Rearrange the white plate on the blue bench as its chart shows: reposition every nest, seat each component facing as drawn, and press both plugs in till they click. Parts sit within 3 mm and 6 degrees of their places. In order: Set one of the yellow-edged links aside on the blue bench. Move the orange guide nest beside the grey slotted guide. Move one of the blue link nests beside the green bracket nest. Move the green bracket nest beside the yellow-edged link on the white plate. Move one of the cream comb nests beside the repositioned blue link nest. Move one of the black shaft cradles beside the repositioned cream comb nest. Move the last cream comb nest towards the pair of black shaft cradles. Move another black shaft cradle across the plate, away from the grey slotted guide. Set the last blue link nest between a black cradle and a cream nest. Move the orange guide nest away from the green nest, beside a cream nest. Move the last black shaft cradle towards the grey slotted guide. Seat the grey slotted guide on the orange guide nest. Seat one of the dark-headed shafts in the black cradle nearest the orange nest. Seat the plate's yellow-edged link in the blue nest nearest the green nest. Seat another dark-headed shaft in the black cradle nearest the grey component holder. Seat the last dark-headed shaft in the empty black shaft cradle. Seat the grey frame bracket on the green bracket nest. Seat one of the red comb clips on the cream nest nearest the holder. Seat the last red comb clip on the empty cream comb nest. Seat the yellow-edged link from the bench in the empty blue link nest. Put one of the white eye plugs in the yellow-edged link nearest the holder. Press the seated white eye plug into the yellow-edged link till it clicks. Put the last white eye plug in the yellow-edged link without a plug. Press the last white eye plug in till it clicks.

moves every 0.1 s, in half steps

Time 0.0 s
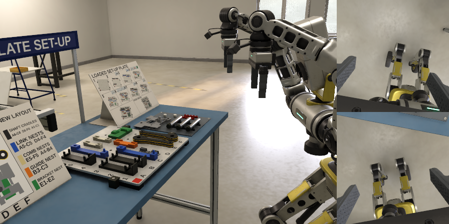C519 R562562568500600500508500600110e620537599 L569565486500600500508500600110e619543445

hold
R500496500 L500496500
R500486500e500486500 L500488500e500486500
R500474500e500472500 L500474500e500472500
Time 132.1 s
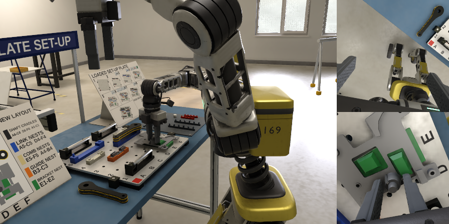C519 R482624531500600500570500429033e523572591 L464526413500600500508500600110e513504372

hold
R500500500
R500492500
R500478500
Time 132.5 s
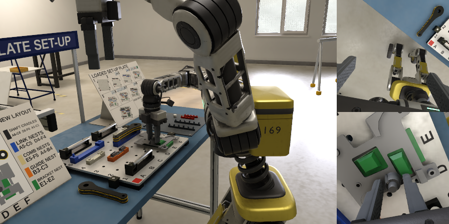C519 R482623531500600500570500429031e523572590 L464526413500600500508500600110e513504372

R500466500
R499462502
R506470515500504500500
R515484537500512500500
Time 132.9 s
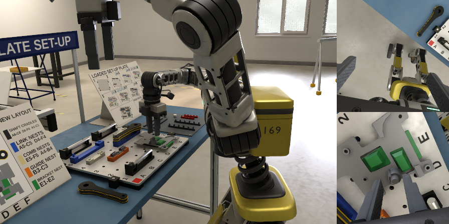C519 R482616532500600500570500428031e524570591 L464526413500600500508500600110e513504372

R528496562500522500488
R538500582500530500500
R543500594500534500500
R546500599500534500500
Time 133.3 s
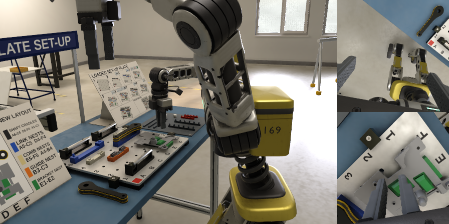C519 R491616551500600500551500414019e546565594 L464526413500600500508500600110e513504372

R546500599500534500500
R544500598500534500500e605476475
R544500598501534498500e585484473
R544500598501534498500e574486472
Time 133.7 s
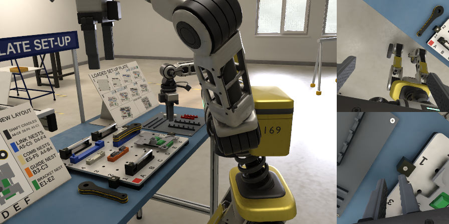C519 R500616572500600500528500404019e569559589 L464526413500600500508500600110e513504372

R546500597502534501500
R544500596502534501500
R544500598500534500500
R544500598501534498500e531496483
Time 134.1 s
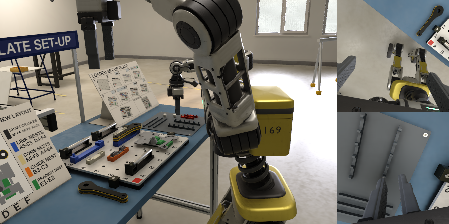C519 R510616593500600499503499400019e580555583 L464526413500600500508500600110e513504372

R546500599503536499500
R544500598502536501500
R544502598500534500500
R544506598500534500500e497504503
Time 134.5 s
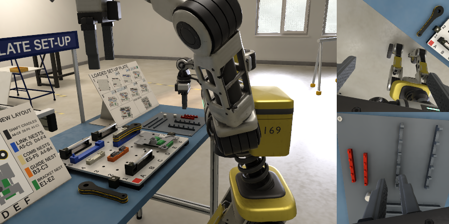C519 R518616612500600499480499402019e583555581 L464526413500600500508500600110e513504372

R543522594503532499500e491510508
R539548586503530499500
R529556566500524500500
R516546541500514500500
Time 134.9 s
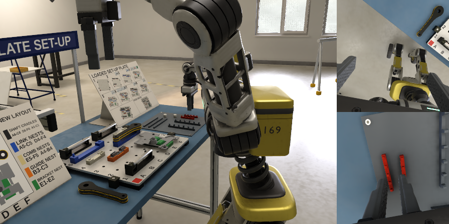C519 R527625631500600499458499409019e580557583 L464526413500600500508500600110e513504372

R506528519503506499500
R502512507
hold
hold
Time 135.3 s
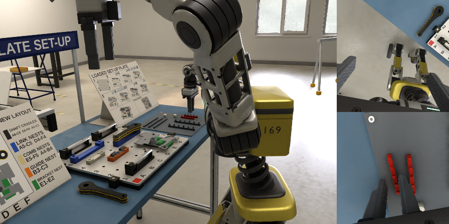C519 R527628633500600500457500410019e578557584 L464526413500600500508500600110e513504372

R499516497
R499530497
R499534497
R498528499
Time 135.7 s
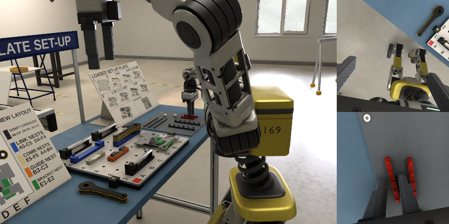C519 R527633632500600500457500410019e578558585 L464526413500600500508500600110e513504372

R500516500
R500506500499500502481
hold
hold
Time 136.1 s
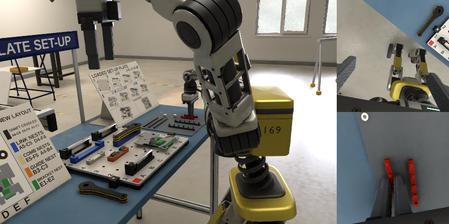C519 R527635632500600500457500410006e577558585 L464526413500600500508500600110e513504372

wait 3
R500496500
R500482500
R495466496500498500500e508500496
R480440485500490500500e505498497
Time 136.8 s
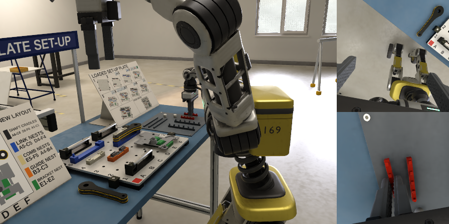C519 R527631632500600500457500410006e578558584 L464526413500600500508500600110e513504372

R461422471500480500500e503492497
R442430454501468498500e490496505
R426452444501462498500
R419476440498458499500
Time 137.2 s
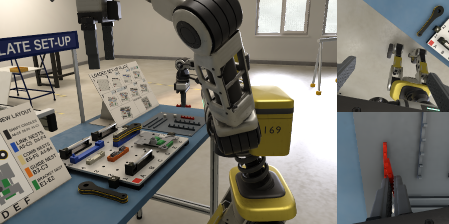C519 R515617623500600501477501403006e576557585 L464526413500600500508500600110e513504372

R421494440498458499500
R419500438500458500500
R419500438500458500500
R421500440499458502500
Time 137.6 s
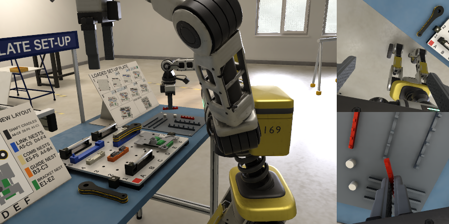C519 R498616610500600501508501400006e567559589 L464526413500600500508500600110e513504372

R421502440499458502500
R421500440500458500500
R421500440500460500500
R421500440500460500500
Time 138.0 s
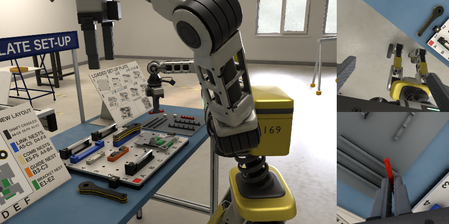C519 R481616597500600500538500408006e553562593 L464526413500600500508500600110e513504372

R419500438500458500500
R421500439500458500500
R421500440499458502500
R421500440499458502500
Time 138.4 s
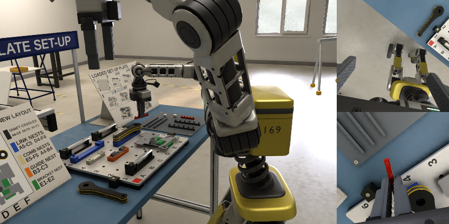C519 R466616586500600500562500421006e535568593 L464526413500600500508500600110e513504372

R421502440500460500500
R422516441500460500500e416516479
R429530445500462500500e426514476
R446534459500472500500e442510479
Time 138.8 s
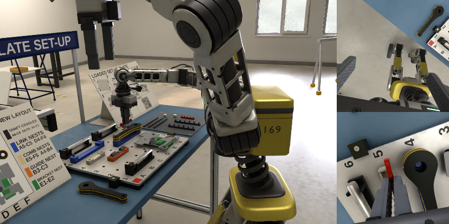C519 R449618573500600500582500443006e517571589 L464526413500600500508500600110e513504372

R466530474500484500500e465512484
R483514488499492502500e485510493
Re498500499
hold
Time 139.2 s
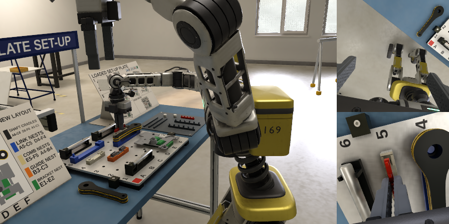C519 R443623568500600500588500453006e513573587 L464526413500600500508500600110e513504372

hold
R500506500
R500510500
R500512500
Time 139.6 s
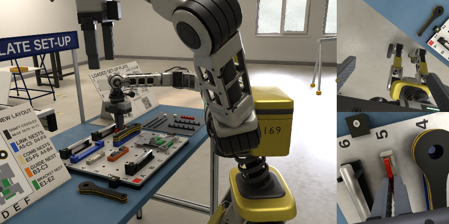C519 R443624568500600500588500453006e513573587 L464526413500600500508500600110e513504372

R500512500
R502512501
R500510500
R500506500
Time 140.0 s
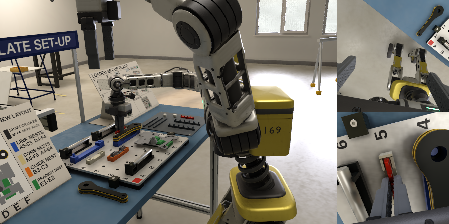C519 R443626568500600500588500453006e513574587 L464526413500600500508500600110e513504372

hold
hold
R500502500500500500510
R500502500500500500509
hold
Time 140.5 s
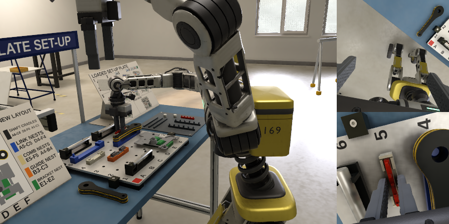C519 R443627568500600500588500453015e513574587 L464526413500600500508500600110e513504372

hold
R500498500
hold
R500490500
R502476501
R511462510500508500500
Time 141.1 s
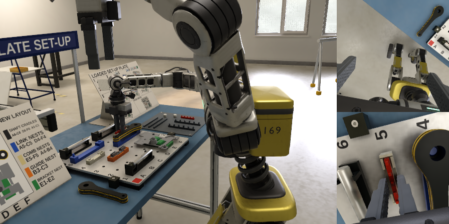C519 R443624568500600500588500453015e513573587 L464526413500600500508500600110e513504372

R532450523500518500500
R554456541500530500504
R573476553500542500500
R583494561500548500500
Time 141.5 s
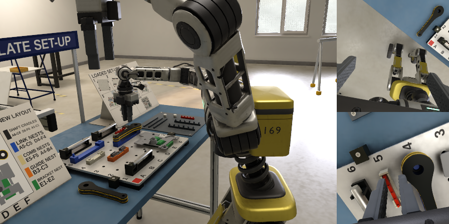C519 R451616574499600500579501439019e524570591 L464526413500600500508500600110e513504372

R586500564498550499500
R586500564498550499500
R587500562501548498500
R585500561501548498500
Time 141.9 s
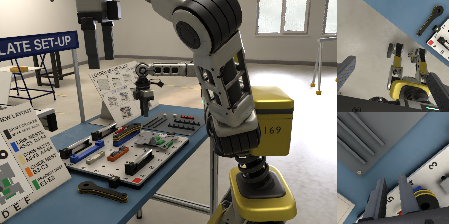C519 R472616590499600500548500412019e544565594 L464526413500600500508500600110e513504372

R585500563500550500500
R586500564500550500500
R586500564500548500500
R586500564500548500500e569488481
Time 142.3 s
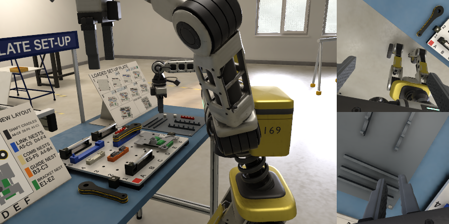C519 R490616603499600500513500401019e562560591 L464526413500600500508500600110e513504372

R585500563500550500500e564492479
R585502563500550500500e554484478
R586506564501548498500e547482478
R583520561501546498500e540490479
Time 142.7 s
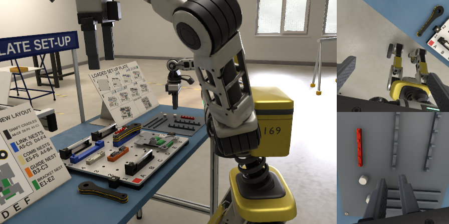C519 R509617617500600500477500403019e574557586 L464526413500600500508500600110e513504372

R576544556500544500500e530496485
R560554543500534500500e518500491
R536544526500520500500e510504495
R515528511500510500500
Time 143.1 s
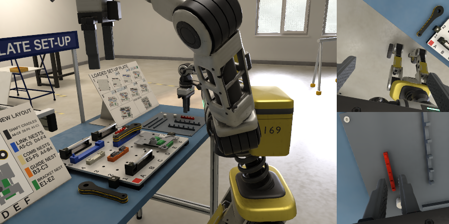C519 R521625626500600500454500411019e579557584 L464526413500600500508500600110e513504372

R505512504
hold
hold
R498514499
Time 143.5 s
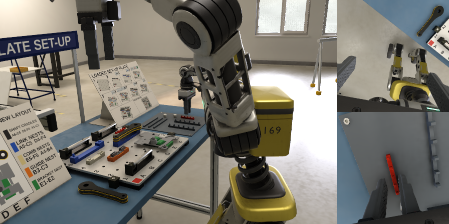C519 R522628626500600500452500412019e579557584 L464526413500600500508500600110e513504372

R498528499
R498534499
R500528500
R500516500
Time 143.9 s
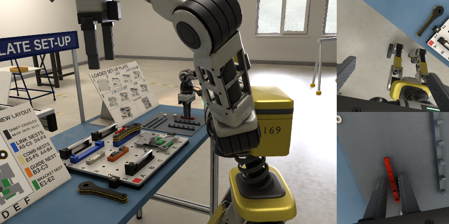C519 R522634626500600500452500412019e577558585 L464526413500600500508500600110e513504372

R500506500
hold
hold
R500500500500500500481
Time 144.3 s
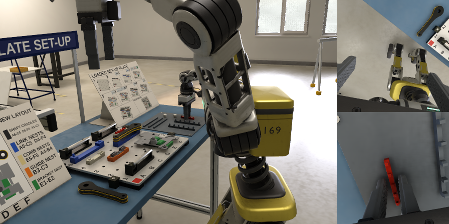C519 R522635626500600500452500412019e577558585 L464526413500600500508500600110e513504372

hold
hold
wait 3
R500496500
R500482500
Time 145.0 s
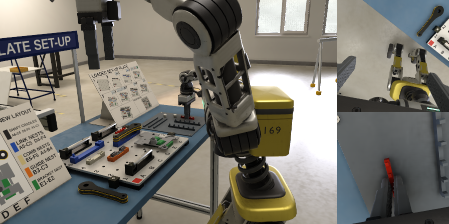C519 R522634626500600500452500412006e577558585 L464526413500600500508500600110e513504372

R501466498
R494440492500496500500
R485420480500492500500e511492493
R464428457500484500500e506494496
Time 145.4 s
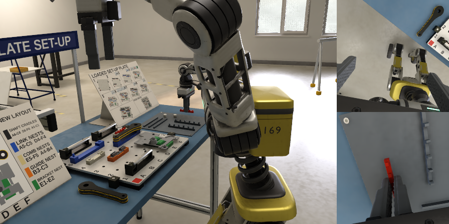C519 R521625625500600500454500411006e579556584 L464526413500600500508500600110e513504372

R446450434500474500500e492498504
R434474418501468498500e482504511
R430492412498466499500
R428500411498466499500
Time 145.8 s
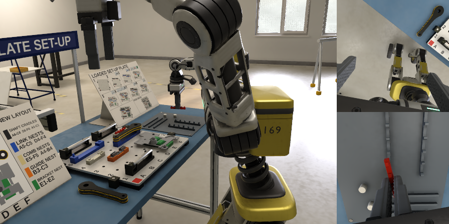C519 R508615608500600501475501403006e576556585 L464526413500600500508500600110e513504372

R429502409498466499500
R429500409500466500500
R428500411499466502500
R428500411499466502500
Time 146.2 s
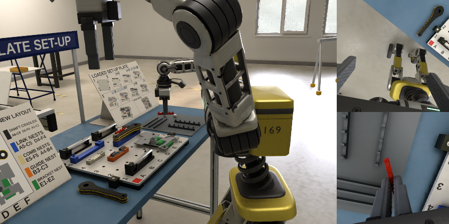C519 R492616589500600501500501400006e564559590 L464526413500600500508500600110e513504372

R428500411498466499500
R428500411498464499500
R429500409500464500500
R429500409500466500500
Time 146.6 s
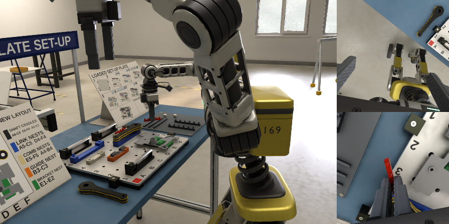C519 R477616570500600500526500403006e545565594 L464526413500600500508500600110e513504372

R428500411500466500500
R430500412499466502500e392524484
R430500412499466502500e391518473
R428500411499466502500e394516465
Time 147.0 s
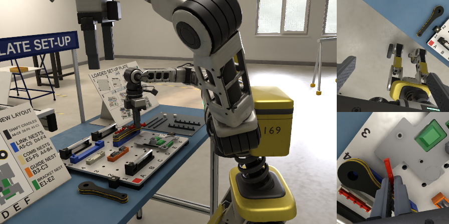C519 R462616551500600500549500413006e521571590 L464526413500600500508500600110e513504372

R428502411500466500500
R430500412500466500500
R430500410499466502500
R430500410499466502500
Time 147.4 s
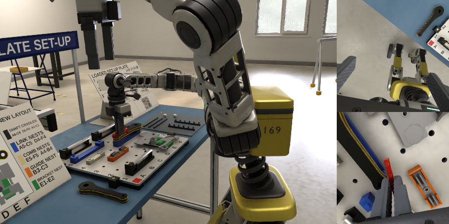C519 R449616534501600500567500426006e499574579 L464526413500600500508500600110e513504372

R428502411499466502500
R431518414500466500500
R436534420500470500500
R452536440499478502500
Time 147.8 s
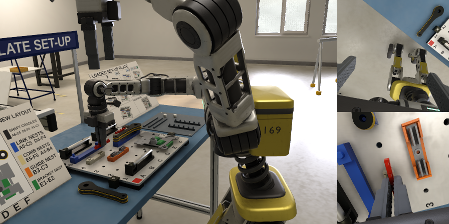C519 R432619513501600500585499447006e483575562 L464526413500600500508500600110e513504372

R470530463499484502500
R484516484
R495506496
hold
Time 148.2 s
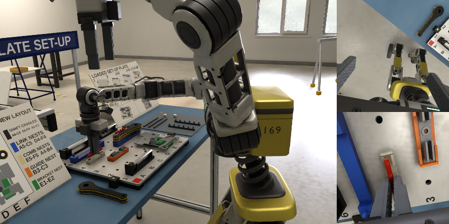C519 R428623508500600500588500453006e480577557 L464526413500600500508500600110e513504372

hold
R500506500
R500510500
R500512500
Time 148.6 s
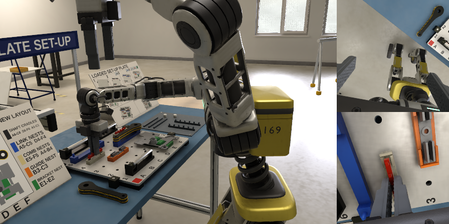C519 R428624508500600500588500453006e480577557 L464526413500600500508500600110e513504372

R500512500
R500512500
R500510500
hold
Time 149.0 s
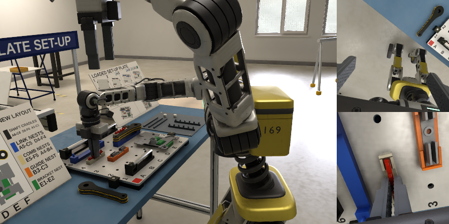C519 R428626508500600500588500453006e480578557 L464526413500600500508500600110e513504372

hold
R502502501500500500510
R502502501500500500509
R499502502
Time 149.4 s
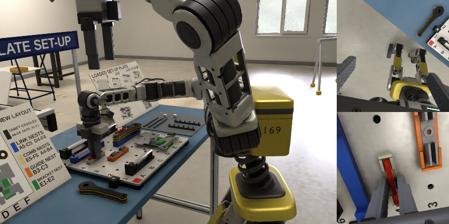C519 R428627508500600500588500453015e481578558 L464526413500600500508500600110e513504372

hold
hold
R501498498
R501492498
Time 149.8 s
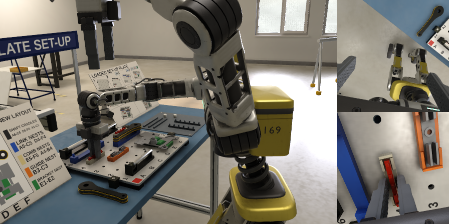C519 R428627508500600500588500453015e480578558 L464526413500600500508500600110e513504372

R500480500
R501472496500496500500
R503472490500492500500
R506478475500478500518
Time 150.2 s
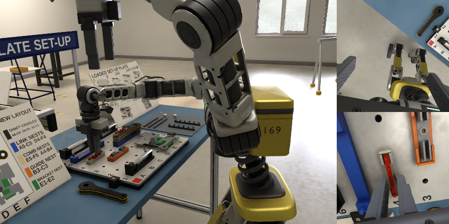C519 R429621507500600500590500457016e480576557 L464526413500600500508500600110e513504372

R512490456500458500500
R518498439500444500500
R520500431500436500500
R521500429500434500500
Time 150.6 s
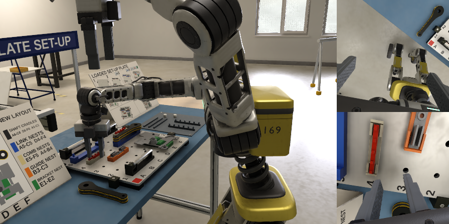C519 R432620494500600500600500498033e477575552 L464526413500600500508500600110e513504372

R522500427500434500500
R522500427500434500500
R521500429500434500500
R521500429500434500500
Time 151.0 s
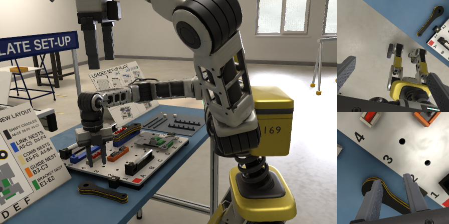C519 R437620478500600500589500546033e473575542 L464526413500600500508500600110e513504372

R520500427500434500500
R519512428500436500500
R520530433500438500500
R518538445500448500500
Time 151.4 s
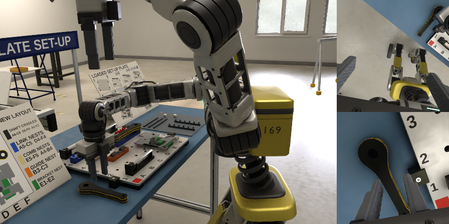C519 R441623465500600500563500578033e470575531 L464526413500600500508500600110e513504372

R511534459500462500500
R506524477500478500500
hold
hold
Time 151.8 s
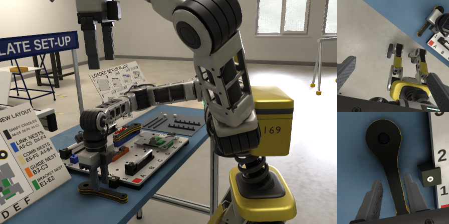C519 R443629459500600500547500588033e470577526 L464526413500600500508500600110e513504372

hold
hold
R500514500
R499530502
R501534503
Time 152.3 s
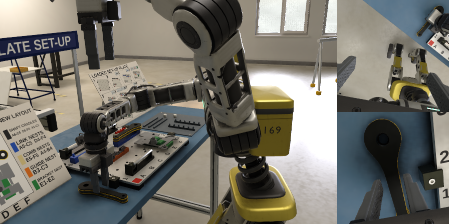C519 R442631459500600500547500588033e470579526 L464526413500600500508500600110e513504372

R502528501
R500516500
R498506499500500500478
hold
